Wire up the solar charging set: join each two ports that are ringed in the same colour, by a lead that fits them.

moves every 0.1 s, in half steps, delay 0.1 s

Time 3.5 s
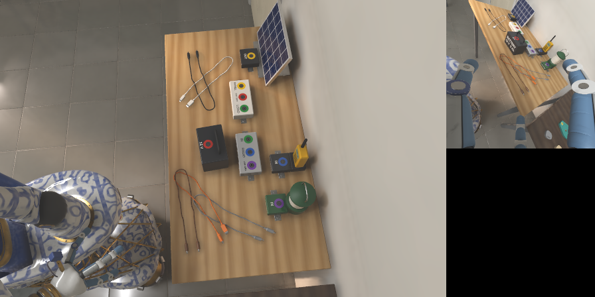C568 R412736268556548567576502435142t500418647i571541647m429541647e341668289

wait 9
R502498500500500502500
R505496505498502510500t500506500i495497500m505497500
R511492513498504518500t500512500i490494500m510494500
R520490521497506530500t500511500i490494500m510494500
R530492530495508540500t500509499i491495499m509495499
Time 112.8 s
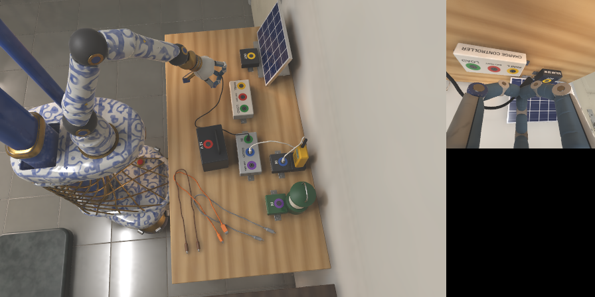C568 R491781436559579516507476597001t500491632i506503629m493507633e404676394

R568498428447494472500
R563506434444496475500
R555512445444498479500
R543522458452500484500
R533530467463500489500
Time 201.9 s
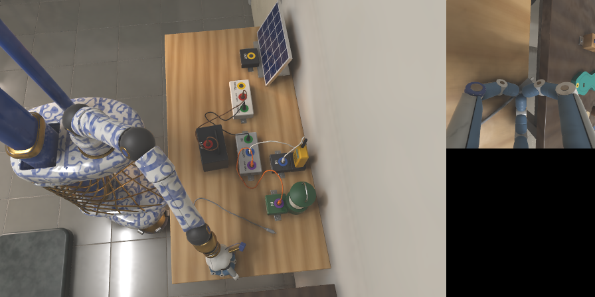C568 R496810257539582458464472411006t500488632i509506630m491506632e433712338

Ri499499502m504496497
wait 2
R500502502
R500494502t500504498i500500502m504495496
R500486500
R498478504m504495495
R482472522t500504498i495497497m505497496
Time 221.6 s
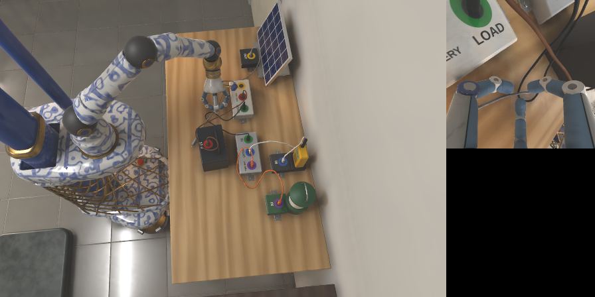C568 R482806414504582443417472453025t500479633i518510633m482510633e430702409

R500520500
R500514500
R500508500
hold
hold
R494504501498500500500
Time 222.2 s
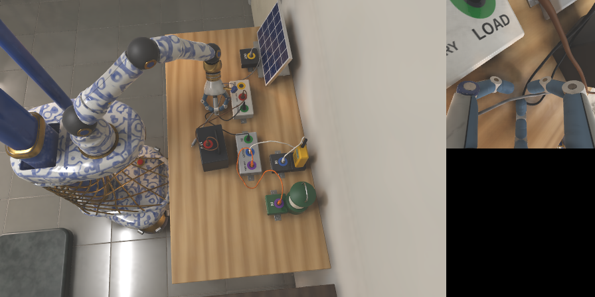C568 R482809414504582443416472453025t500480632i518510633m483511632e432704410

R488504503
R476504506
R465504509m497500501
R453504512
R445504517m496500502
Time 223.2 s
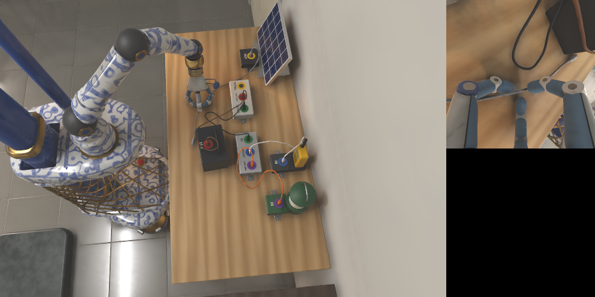C568 R462809420505582443416472453023t500480632i518510633m485510632e423697413

R439506515t500499501m493501503
R447506515
R457506512m493501503e483494516
R469506509m492501503e487498513
R478506506e493500509
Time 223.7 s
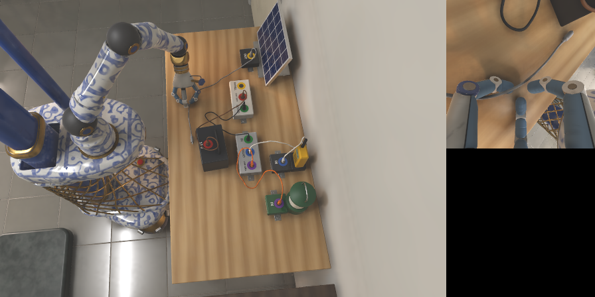C568 R449809424505582443416472453024t500479633i518510633m484510632e418694416

Rm492501503
Rm492501503
Rm492501503
hold
Rm492501503
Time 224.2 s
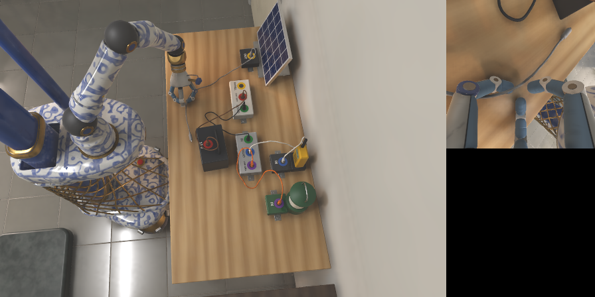C568 R447809424505582443416472453024t500479633i518510633m483510632e418694416

Rm491501503
hold
hold
hold
R491504509
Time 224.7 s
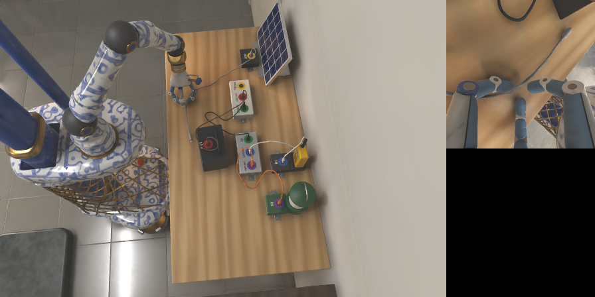C568 R447809424504582443416472453025t500479633i518510633m483510632e418694416

R485504517
R480504526
R479504532500500500500t500501500
R477504534
R477504534
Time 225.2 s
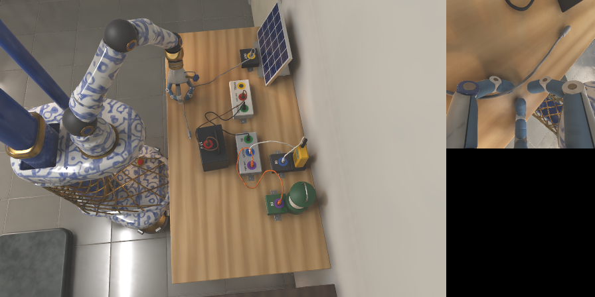C568 R444809430504582443416472453025t500479633i518510633m482511633e416695419

R482504526
R487504517
hold
Rt500499500
R498504502m493499503
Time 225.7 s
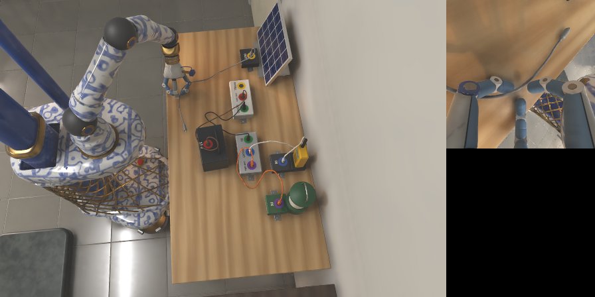C568 R441809434504582443416472453025t500480633i518510633m482511633e416695421

hold
R500502502
R510498503
R520492502m493499503
R526480502
R528468498m498498501
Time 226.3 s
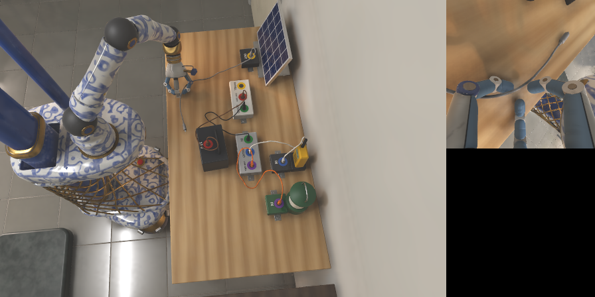C568 R444807435504582443416471453029t500479633i518510633m476510635e416696420

R523454486m504500499
R516450471500498500500m506500497
R513458445500494500500
R514472425498490500500m503500498
R512488413498488500500
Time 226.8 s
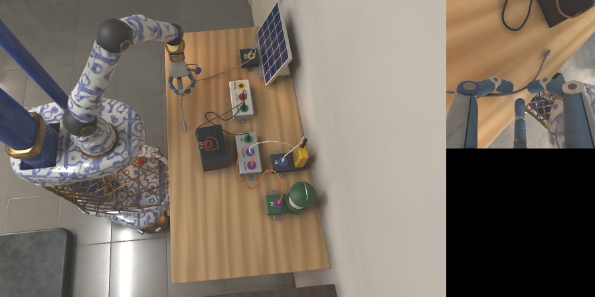C568 R449796424506582443418472450026t500479633i518510633m481510633e413687411

R508500409498488500500
R505506419500492500500
R502508436500494500500
R502506454
R502504472500496500500
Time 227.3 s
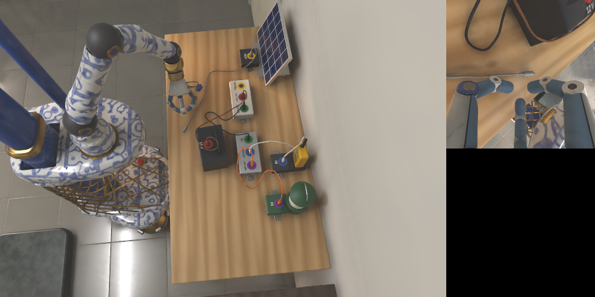C568 R450797405510582444422471444026t500479633i518510633m481510633e410682402

R501502486
hold
hold
hold
hold
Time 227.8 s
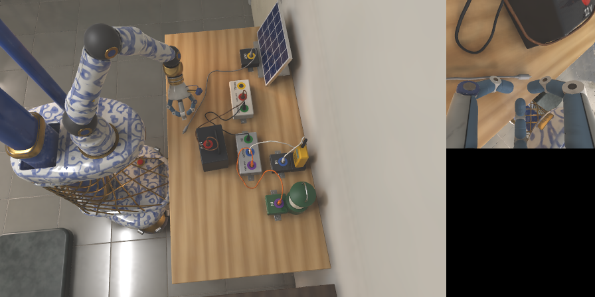C568 R450798403511582444423471443026t500479633i518510633m481510633e410681401

hold
R502500500500512500500
R506500499500524500500
R510502499500534500500
R512502497498544500500
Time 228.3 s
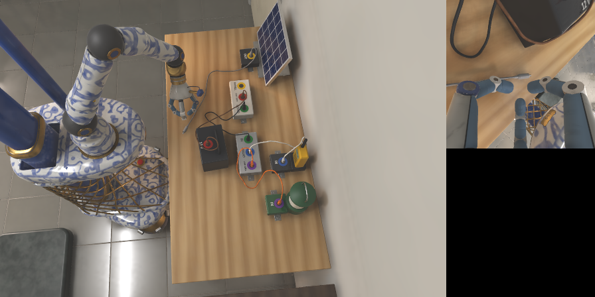C568 R451798403502582443415471455026t500479633i518510633m482510633e413683402

R514502497498552500500
R514504497500554500500
R512504497500548500500
R510502497500538500500
R508500497500526500500
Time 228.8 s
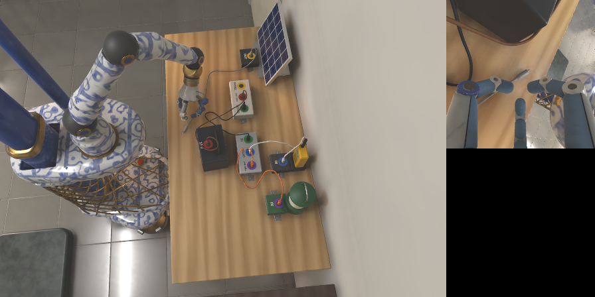C568 R453798403479581446405471493026t500479633i518510633m482510633e420688402

R504500500500518500500
R502500500e500504504
Re497500506
R500498500500500500500
hold
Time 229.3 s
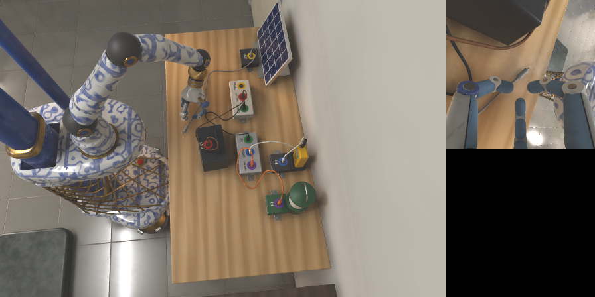C568 R454799403474581448404471503026t500479633i518510633m482510633e422690402

R500502498
R495516492502502500500e509504489
R491532485e519508482
R488538479502502500500e519512484
R488540479
R490532481500502500500
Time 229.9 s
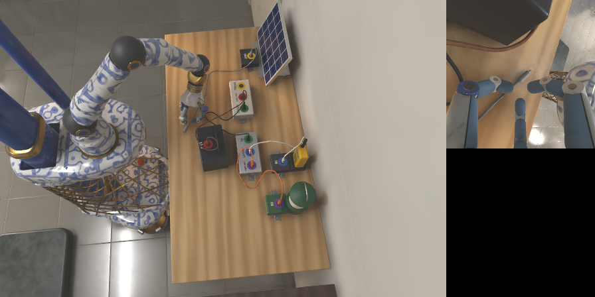C568 R452804400473582449404471505026t500479633i518510633m482510633e425692399

R493524485
R493518489
R493516491
R495516490
Rt500500501
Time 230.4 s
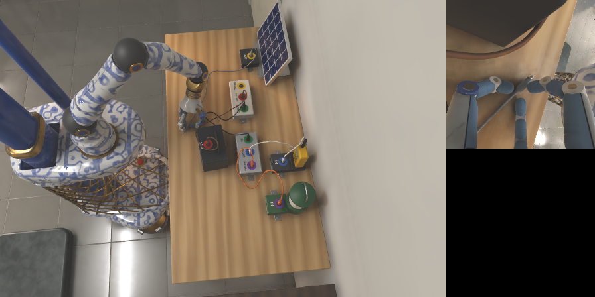C568 R451809397474583450404473505025t500479632i518510633m483511632e426693399

hold
Rm498499502
Rt500502501i497499500m500498502
Rt500505501i496498500m502497501
Ri496498500
Rt500504501i496498500m503496501
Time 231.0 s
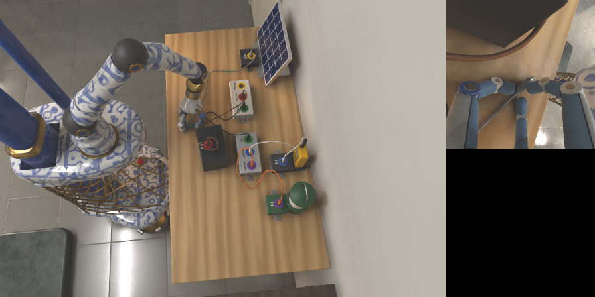C568 R451809397474583451404473505019t500483632i515509633m485511632e426692398

Rt500504501i496498500
Ri496498500m502496501
Rt500504500i501500500m503496500
Rt500499500m503496500
Ri501500500m503496500
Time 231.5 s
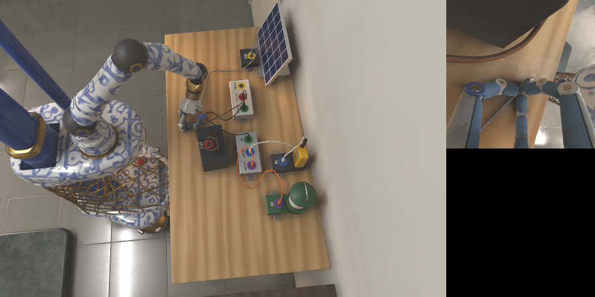C568 R451809397473583450404472505010t500488632i513508632m491508632e426693398

Rm503496501
Rt500500501i499500500m499498500
Rt500503499i496498498m502496497
hold
hold
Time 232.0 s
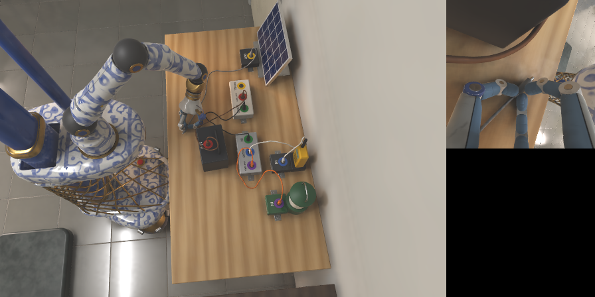C568 R451809396474583450404473505009t500488631i513507631m493507632e426693398

R496504496m502496497
R496496496
R498488496t500504498i497499499m504496496
R500478498500500500500t500505498i497498499m506496496
R503462506507504487500i497498499m505496497
R507450511516508475500t500504498
